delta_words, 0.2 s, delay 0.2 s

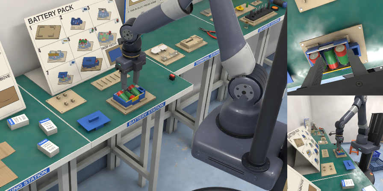R 8 1011 1462, 0 100 0, 71 -1 70, 49. Camera 1081, 3 59 81, 100 -6 0

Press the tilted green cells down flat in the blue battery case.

R left 8 down 7 near 11
